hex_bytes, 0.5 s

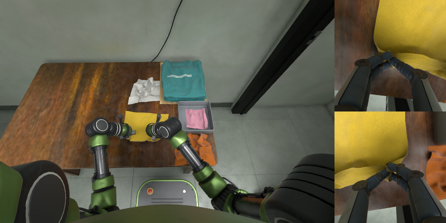R -58 794 308, 0 98 21, 99 2 -13, 0, tips 0 -9 146, 12 3 147, -12 3 147. L -216 794 309, 0 98 21, 99 -2 12, 0, tips 0 7 145, 12 -5 146, -12 -5 147. Base. Head 0 60. Camera 859, 0 87 50, 100 0 0

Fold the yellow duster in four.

7FB8047DF7F07F17FBFFF8008008008008008008008008007FD7FD7E17FD7F9806FFF800800800800800800800800800800800800800800
